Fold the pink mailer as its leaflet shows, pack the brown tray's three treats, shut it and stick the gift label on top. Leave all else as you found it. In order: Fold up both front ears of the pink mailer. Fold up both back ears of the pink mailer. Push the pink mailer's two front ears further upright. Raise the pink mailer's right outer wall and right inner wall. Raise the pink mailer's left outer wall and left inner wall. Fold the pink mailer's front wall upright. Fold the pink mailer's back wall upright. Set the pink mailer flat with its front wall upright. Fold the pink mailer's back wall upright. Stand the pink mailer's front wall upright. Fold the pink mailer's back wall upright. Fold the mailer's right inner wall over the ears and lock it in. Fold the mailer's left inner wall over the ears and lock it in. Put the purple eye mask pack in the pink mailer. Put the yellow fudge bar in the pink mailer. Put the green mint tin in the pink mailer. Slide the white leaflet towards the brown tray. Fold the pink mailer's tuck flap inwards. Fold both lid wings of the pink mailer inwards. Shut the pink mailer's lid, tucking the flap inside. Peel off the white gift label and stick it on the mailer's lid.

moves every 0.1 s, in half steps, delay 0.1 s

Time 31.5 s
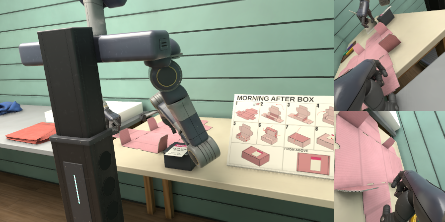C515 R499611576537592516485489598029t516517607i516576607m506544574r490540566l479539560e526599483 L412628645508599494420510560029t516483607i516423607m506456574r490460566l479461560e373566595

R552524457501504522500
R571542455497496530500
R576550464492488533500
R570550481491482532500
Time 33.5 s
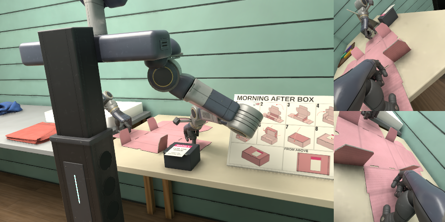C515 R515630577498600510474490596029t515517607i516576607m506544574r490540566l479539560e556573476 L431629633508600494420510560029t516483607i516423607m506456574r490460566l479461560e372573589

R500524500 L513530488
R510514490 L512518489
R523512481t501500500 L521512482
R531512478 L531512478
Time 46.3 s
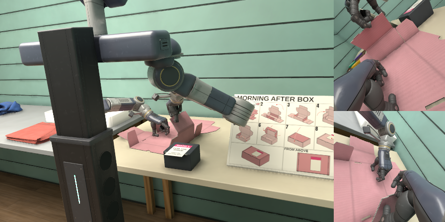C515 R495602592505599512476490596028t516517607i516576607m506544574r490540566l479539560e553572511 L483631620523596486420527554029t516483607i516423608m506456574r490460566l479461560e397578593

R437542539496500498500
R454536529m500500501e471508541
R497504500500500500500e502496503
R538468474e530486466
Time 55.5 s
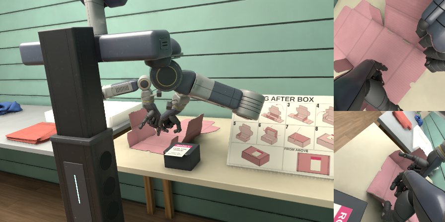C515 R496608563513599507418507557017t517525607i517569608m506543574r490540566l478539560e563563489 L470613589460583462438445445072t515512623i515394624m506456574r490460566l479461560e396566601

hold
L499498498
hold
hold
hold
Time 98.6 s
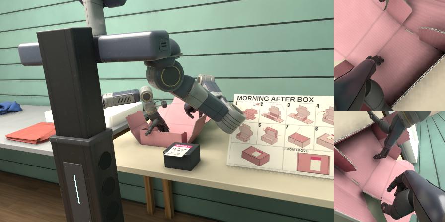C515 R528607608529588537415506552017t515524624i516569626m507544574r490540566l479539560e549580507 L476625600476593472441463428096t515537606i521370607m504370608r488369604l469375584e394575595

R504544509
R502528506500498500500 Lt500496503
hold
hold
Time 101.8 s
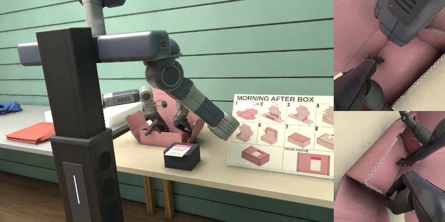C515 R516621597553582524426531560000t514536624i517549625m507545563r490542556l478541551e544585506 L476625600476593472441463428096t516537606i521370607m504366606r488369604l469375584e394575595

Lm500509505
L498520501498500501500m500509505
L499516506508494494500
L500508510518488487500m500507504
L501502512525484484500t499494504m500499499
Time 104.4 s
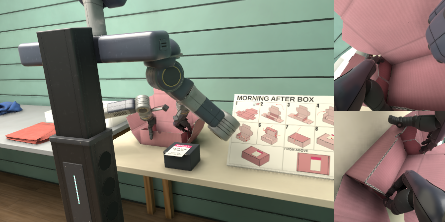C515 R517621598552582524426530560000t515536624i517548625m507545563r490543556l478542551e544585506 L471620607501599516495516401096t514535607i521370607m505365605r488369604l469375584e393587584

Lt504498501m499509507
R500500500500500500500 Lm498510507
Lt504497502m498511507
Lm498512507
L498514501
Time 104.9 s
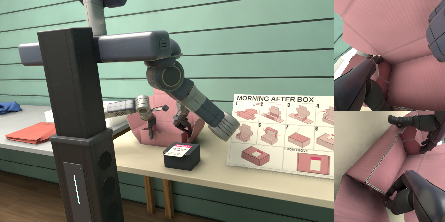C515 R517621598552582524426530560000t515536624i517548625m507545563r490543556l478542551e544585505 L471620607501599516494516402096t515536606i521370607m504366606r488369604l469375584e393587584

Lm498513507
R500500500500500500500 Lt504497502m498514507
hold
Lm499515508
Lm499515508
Rt501517494i503484493 Lm499516508
Rt500504499i501496499 Lt504496503m498517508
Rt500499500i500501500
Rt500498500i500502500 Lm498518508
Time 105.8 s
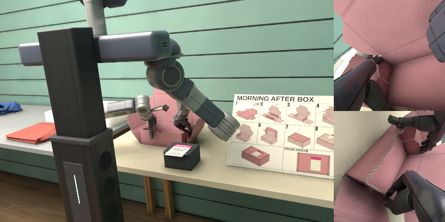C515 R517621598552582525425529560000t515534624i517550625m507545563r490543556l478542551e544585505 L471620608501599517494517402096t516537605i521370607m504367607r488369604l469375584e392587584

Rt500497500i499503500
Rt500495500i499507500m500500501r500499501l500500501 Lm499519509
Rt501492500i498516500m500499505r500498504l500498504 Lt501496504m499519509
Rt501496500i499512500m500499504r500499503l500499503 Lm499520509
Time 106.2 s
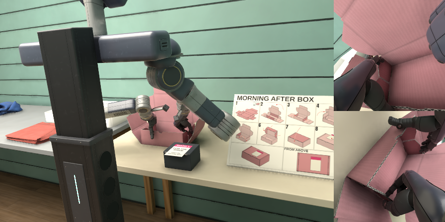C515 R517621598552582524425530560004t514530624i516555625m507545564r490543556l478542551e544585505 L472620608501599517494517402096t518537606i521370607m504367607r488369604l469375584e393587584

Rt500499500m500499507r500499506l501498505
R498500501t500501500m499500504l500500503 Lt500496502
R498492501497500500500m499501504l500500503 Lt499497501
R500472497493500500500m500500502r500500502l500500502 Lm500518508
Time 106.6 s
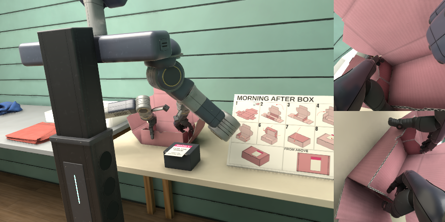C515 R517620598552582524425530560012t515528624i516565625m506544571r490541563l478540557e545585506 L472620608501598518495518402096t517536607i521370607m503370608r488369604l469375584e393587584

R502448493t500494500i500506500m500500502r500500502 Lt498497502
R505428494t500486500i500514500m500500502r500500502l501500501 Lm501517508
R508418491497500502500t500478500i499522500m500500502l501500501
R524414482493500510500t500474500i499525500r500499501 Lt499498501
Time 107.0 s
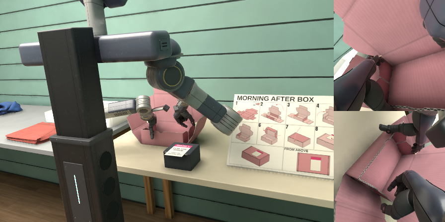C515 R518608597552583522425531559025t515519625i516575625m506544573r490541565l478540558e547581509 L472620608501598518495518402096t516535607i521370607m503370608r488369604l469375584e393587584

R540414470490498517500t500475499i500524499r500499501
R551416465488496521500l500499501e537460486 Lt499499501
R558422460487496522500t500489498i500510498 Lm501516508
R566438454485498523500i500505499 Lt499499501
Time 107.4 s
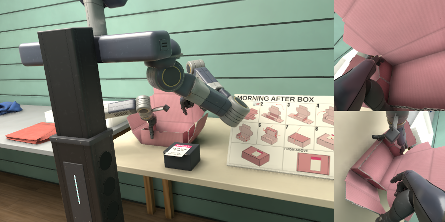C515 R527590590540590517420525555067t515491624i515602625m506544574r490540566l479539559e554573509 L472620608501598518495518402096t515536606i521370607m503370608r488369604l469375584e393587584

R571462448483496527500
R575490447483496530500
R577514446481496531500 Lm501515508
R575536447482496530500e506500461
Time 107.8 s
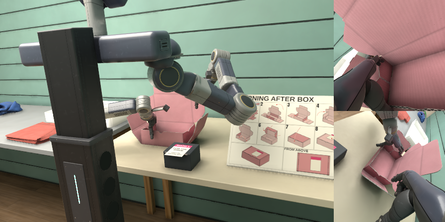C515 R544584576516599505414512549072t515488623i515606624m506544574r490540566l478539560e558570500 L472619608501598518495518402096t515536607i521370607m504371608r488369604l469375584e393587584

R566542454485496526500e513486461
R535526474e511486477
R508506494497500502500 Lt500499500m501515508
R497500502 Lm502514508
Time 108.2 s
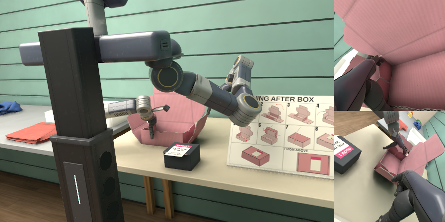C515 R553590570504600498412504547072t515488623i515606624m506544574r490540566l478539560e560568494 L472619608501598518496518402096t514536607i521370607m504370608r488369604l469375584e393587584

hold
Lt500499501m501514507
Ri501500500m499500507r500500502
Ri503500500m498508527r500498516l501498508
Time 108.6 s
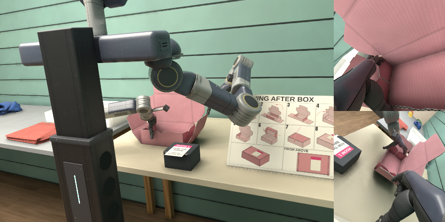C515 R552590570504600498412505547072t515488623i515606624m506543574r490540566l478539560e560568494 L472619608501598518496518402096t515536606i521370607m504370609r488369604l469375584e393587584

Ri505500500m498533545r497517545l500504531
Ri505500500m498555542r496553553l496531547 Lt501500500m501514507
Rm499549523r496567536l491562534
Rm501529506r500551510l492557513
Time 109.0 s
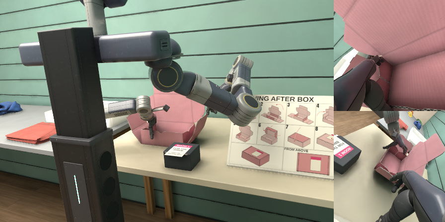C515 R552590570504600498412505547092t515488623i520605624m503584624r487570620l475553602e560568494 L472619608501598518496518402096t515536606i521370607m504370609r488369604l469375584e393587584

Rm500515499r502518499 Lm501513507
Rr501507499l501513495 Lm501513506
Rl501506497
Rm500501500r500503499
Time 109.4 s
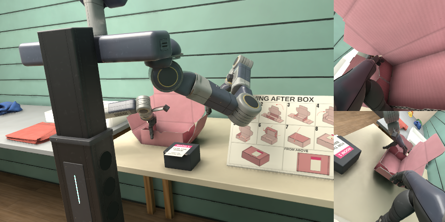C515 R552590570504600498412505547096t515487623i521605624m504606625r487607622l472602604e560568494 L472620608501598518495518402096t515537606i521370607m504370608r488369604l469375584e393587584

hold
Rt500503501i500499501m500498501r500499500
R495512506498500497500t500515502i500486502m500490501r500491500l501493503 Lm501512506
R491534514494498492500t500516501i500484501m500488500r500488500l501492504
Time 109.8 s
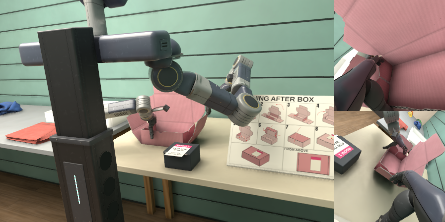C515 R552590570505600498412505547096t515489623i521605624m504605625r488606622l471604603e560568494 L472620608501598518495518402096t515537606i521370607m504370608r488369604l469375584e393587584

R480536520493498488500i500487500m500489499r500489500
R468518524495498486500t500503500i500497500m500496500r500495500l500495503
R457500526495498489500t500501500i500499500m500495500r500495500l500495502
R453488527495500489500r500496500
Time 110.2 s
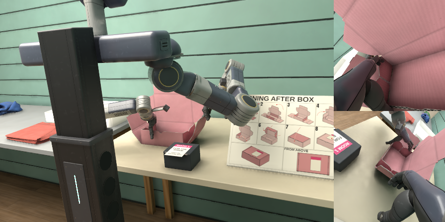C515 R548596574513599493412515546074t515503624i521590626m504593625r488594622l472595607e559569498 L472620608501598518495518402096t515537606i521370607m504370608r488369604l469375584e393587584

R452484526495500489500m500497500e505480534
R450484527495500489500
R449486528493500488500
R444488529492500486500m500505500
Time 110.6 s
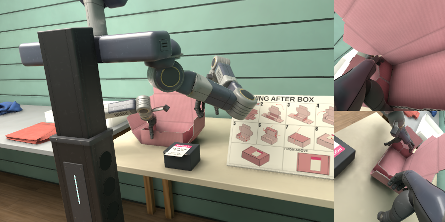C515 R539593579521597489414524545066t515504624i521585625m504584625r488588622l473588609e560565505 L472620608501598518496518402096t515537606i521370607m504370608r488369604l469375584e393587584

R440488529491500484500i500506500m500507500
R438490531493498483500i500509500m500510500 Lm503513507
R447492526491500482500i500504500m500504500
R457498522492500486500i500501500m500499500 Lm502513507
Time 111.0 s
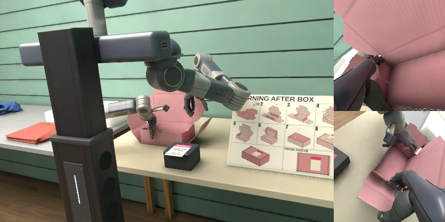C515 R527590585533593483418537543072t515504624i521590626m504591625r488590622l473588609e558560517 L471620608501598518496518402096t515537606i521370607m504369608r488369604l469375584e393587584

R464504519495500489500i500499500e485480541
R467508516497500492500
R471512514498500497500i500499500
R475516513
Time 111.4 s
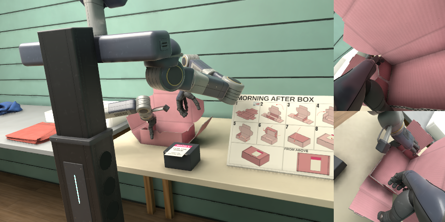C515 R520591589540589479421545541071t515504624i521590625m504589625r488590622l473588609e554556526 L471620608501598518496518402096t515537606i521370607m504369608r488369604l469375584e393587584

R478520511502500503500 Lm501514508
R482522509505500506500
R485524503508500514500
R489526498512500523500
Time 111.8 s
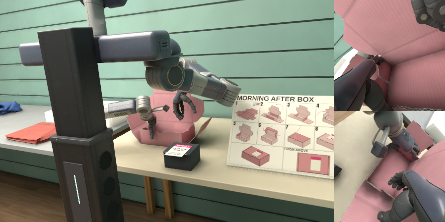C515 R515596591537591481420542542071t515504624i521590625m504589625r488590622l473588609e552559528 L471620608501598518496518402096t515537606i521370607m504369608r488369604l469375584e393587584

R491524494514500529500 Lt499499501
R494520492515500531500
R496520491518500531500 Lm502515507
R495522489518500531500e493548443
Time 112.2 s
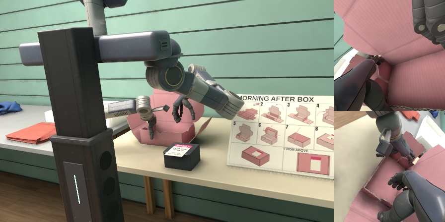C515 R513601590516598491413519545071t515504624i521590625m504589625r488590622l473588609e552569519 L472620608501598518496518402096t515536606i521370607m504369608r488369604l469375584e393587584

R493522490516500533500
R496522491516500533500
R497524490516500533500
R498524491515500531500 Lm501515507
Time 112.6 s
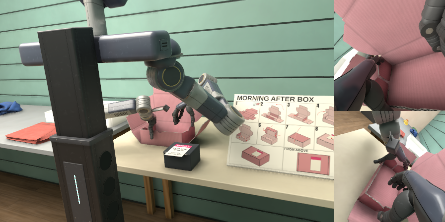C515 R511606588492600505412491546071t515504624i521590625m504589625r488590622l473588609e549580507 L471620608501598518496518402096t515536606i521370607m504369608r488369604l469375584e393587584

R497524492515500531500
R496526491515500531500t500501500m500499500r500499500l499502500 Lm501516507
R496532491512500523500t500504500i500499500r500498500 Lt501500500
R494536495505500511500t500509500i500496500m500498500
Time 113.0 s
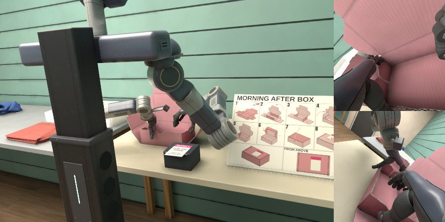C515 R510612587468593517418463543069t515505624i521590625m504589625r488589622l472590609e539592497 L472620608501598518496518402096t515536606i521370607m504369608r488369604l469375584e393587584

R493528498t500504500i500498500m500499500
R496514498500500500500t500498500
hold
hold
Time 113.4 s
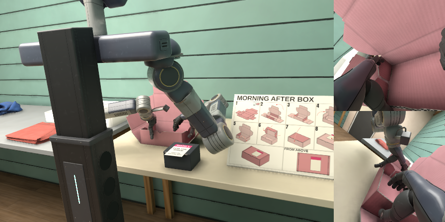C515 R509616586466592518418462543065t515507624i521587625m504588625r488588622l472590609e537593496 L472620608501598518495518402096t515536606i521370607m504369608r488369604l469375584e393587584

hold
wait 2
R497498500
hold
Lm502516508
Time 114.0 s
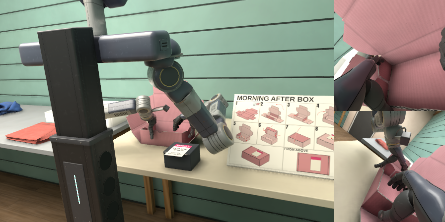C515 R509616586467593518418462543067t515506624i521587625m504588625r488588622l472590609e537593496 L471620608501598518496518402096t515537606i521370607m504369608r488369604l469375584e393587584

Lt500499500
hold
R498502501499500498500t500501500r500497500l500497500
R495510504495500489500t500509500i500496500m500498500 Lt500499501m502517508
R493516508491500482500t500504500m500496500r500496500l500496500
R495518506489500478500t500505500i500495500m500495500r500495500l500495500e519484516
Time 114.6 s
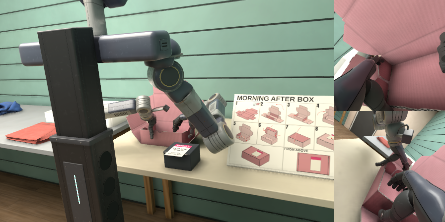C515 R508617586471595515416468544061t515510624i521585625m504587625r488586622l472587609e537593496 L471620608501598518496518402096t515537605i521370607m504369608r488369604l469375584e393587584

R497520502488500477500t500507500i500491500m500491500r500491500l500491500e521482515 Lt500499501
R500520500487500475500t500511500i500488500m500488500r500488500l500489500 L499510496491500502500
R503520498485500473500t500510500i500488500m500488500r500488500 L499506496494500499500
R506518498485500473500t500510500m500489500r500493500l500494500 L500502497496500498500m501516507
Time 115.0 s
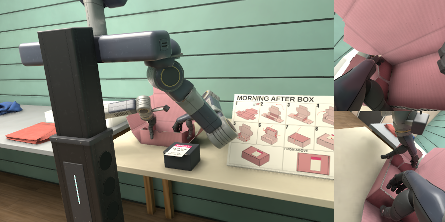C515 R509622587489599506412488546041t515519624i521574626m504575625r488575622l472576609e541589500 L471620608500598519496519402096t515536606i521370607m505371609r488369604l469375584e393587584

R509514496487500479500t500510500i500492500m500492500r500492500l500491500 L500502497497500500500m501512505
R511506492488500501500t500510500m500490500l500489500 L499496498m499490496
R514502492485500521500t500504500i500494500m500495500r500495500l501495500 Lm498486494r500502502
R510500497479500523500t500504500i500494500m500495500r500495500l501496500 Lm499488494
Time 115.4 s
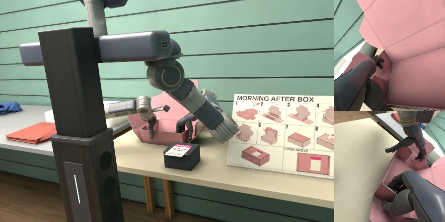C515 R512625585493600494412496547017t515531625i521565626m504562625r488565622l472565609e544586504 L472620608500598518496518402096t515536606i521370607m505376612r488369604l469375584e394587584

R506500501472500516500t500504498i500496499m500499499 Lm499494496
R502500503467498509500t501515495i500492497m500496498l500498500
R501500504466498508500t502522492i500488496m500494498
R499502506466498508500i500491497r500494500l500495500
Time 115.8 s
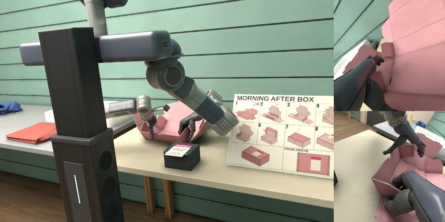C515 R513625585484594470411499546001t516542621i521557624m504558624r488561622l473563609e545581515 L472620608501598518496518402096t515536606i521370607m504370608r488369605l469375584e394587584

R498502504469496505500t501510497
R498500501482498503500t500506498i499493498r500495500l500495500
R499498498494500502500t500501500i499495499m500499500
Rt500498500i499497499r500499500
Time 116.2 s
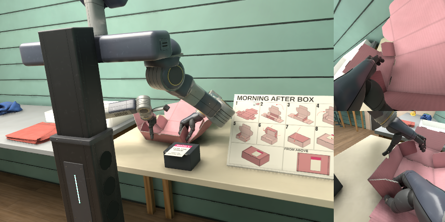C515 R512625586481588457411503545000t516544621i521557624m504557624r488556622l472558609e544577522 L472620608501598518496518402096t515536606i521370607m504370608r488369605l469375584e393587584

Rt500501500i500495498
Rt501512495i500490496m500497499
Rt503522490i499487495m500495498
Rt503521489i499487494
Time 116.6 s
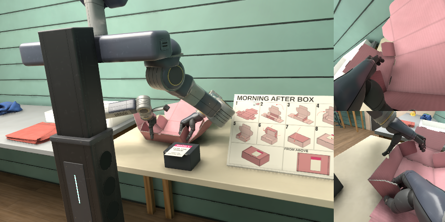C515 R513625585481588457411503545000t516543621i521556624m504556624r488555622l472557609e544577522 L472620608501598518496518402096t515536606i521370607m504370608r488369605l469375584e393587584

R499500498t502521490i499485494m501493498r500498500l500498500
Ri500484493m501492497
hold
Rt502521490i498483493m500491496r500498500l500498500
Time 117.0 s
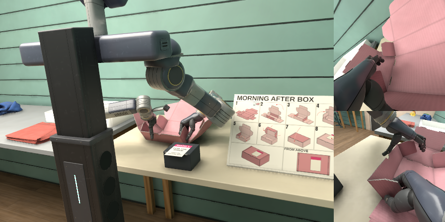C515 R513625586481588457411503545000t516544621i523556624m504556624r488553622l472555609e544577522 L472620608501598518496518402096t515536606i521370607m504370608r488369605l469375584e393587584

hold
Lt500501500
R499498496
Rt504522489i502484493
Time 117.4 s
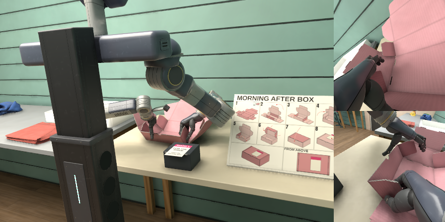C515 R513625585481588457411503545000t514543622i517556624m503556624r488552622l472554609e544577522 L472620608501598518496518402096t515537607i521370607m504370608r488369605l469375584e393587584

hold
hold
Lt499499500
R499502498t503518492i501486495m501493497
R499506498498500501500t503514494i501489495m501494497 Lt500499500
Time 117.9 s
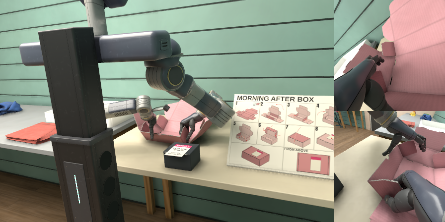C515 R513625585481588457411503545000t515544622i519556624m503556624r488552622l472554609e544577522 L472620608501598518496518402096t514537606i521370607m504370608r488369605l469375584e393587584

R499510498496500501500t502512496i501489496m501495498 Lt501500500
R499510498496500501500t501510496i500490496
R499514498496500501500t501509497i500491497
R499518498497500502500i499492497m500496499
